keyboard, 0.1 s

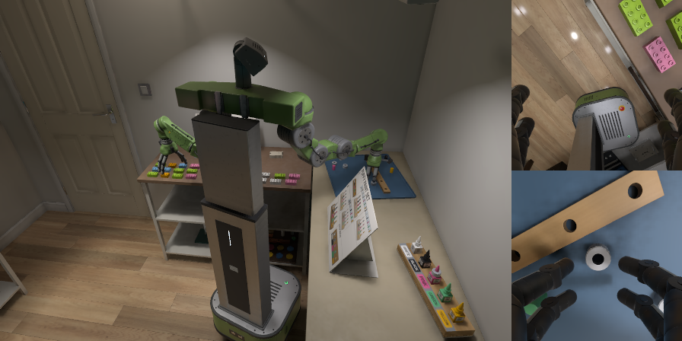R 600 1013 1466, 1 100 -1, -45 0 -89, 43, tips 18 -29 147, 18 29 147, -18 29 147, -18 -29 147. L -516 900 1502, 0 100 0, 73 0 68, 126, tips 18 74 147, 18 -74 147, -18 -74 147, -18 74 147. Base. Camera 1061, -3 54 84, 100 5 0

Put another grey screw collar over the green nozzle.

R> a1 f8 x2 thumb 0 2 0 index 0 -2 0 middle 0 -3 -1 ring 0 2 0
